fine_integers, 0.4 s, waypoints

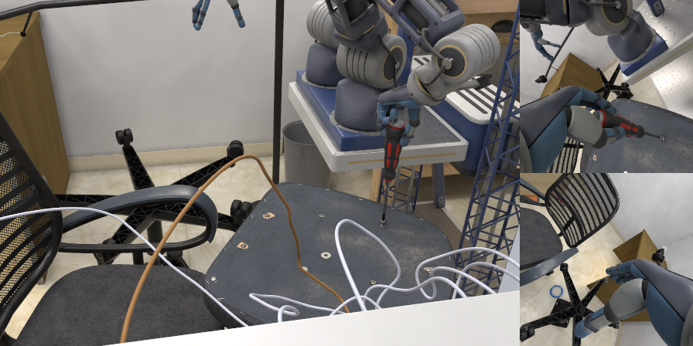R 521 8 951, 0 0 -100, 100 0 0, 81, tips 13 -10 103, 18 89 104, 3 90 105, -11 90 102. L 258 425 856, 3 -4 -100, -40 92 -5, 21, tips 13 -20 104, 20 -52 104, 6 -55 104, -8 -37 47. Camera 650 1224 1289, -16 -84 -51, -98 18 1
52061,765,95145,-22203,-22213,23,8060,1251,-1033,10330,1776,8897,10428,329,8961,10529,-1056,8988,10218,25845,42521,85637,-6337,30590,-673,2056,1304,-2008,10413,1970,-5181,10447,557,-5465,10449,-829,-3652,4719

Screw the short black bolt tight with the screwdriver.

52075,731,95144,-22208,-22224,6,8060,1251,-1032,10330,1776,8897,10428,329,8961,10529,-1056,8988,10219,25672,42695,85567,3464,31216,-721,534,1338,-4280,9703,1843,-4791,10344,482,-3911,9700,-827,-3646,4729
